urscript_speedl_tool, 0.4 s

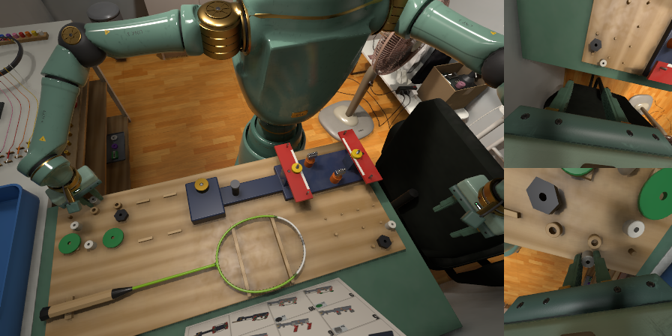R -456 704 277, 0 100 1, -70 1 -72, 21. L 477 541 173, 0 100 0, -27 0 96, 53. Base. Camera 733, 3 87 49, 100 -3 0

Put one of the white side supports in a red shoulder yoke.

speedl(in_tool([0.087, -0.088, -0.105, 0.01, -0.01, -0.09]), a=5) # right
rq_move(255) # right
speedl(in_tool([0.000, 0.000, 0.000, 0.00, 0.00, 0.00]), a=5) # left
rq_move(132) # left
set_base([0.000, 0.000, 0.000])
